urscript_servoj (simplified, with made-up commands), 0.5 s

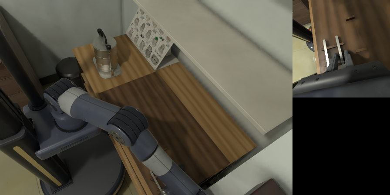R joints 67 73 43 13 95 21, 312 -453 23, 1 56 -83, 100 -1 1, 22. Torso joints 453. Base. Camera 69 -564 907, 35 48 -80, 86 -51 7
servoj([1.1630, 1.2748, 0.7502, 0.2328, 1.6632, 0.3686])
rq_move(204)
set_torso([0.453])
set_base([0.000, 0.000, 0.0000])

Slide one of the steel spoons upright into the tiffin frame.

servoj([1.1639, 1.2722, 0.7558, 0.2367, 1.6587, 0.3748])
rq_move(255)
set_base([0.000, 0.000, 0.0001])
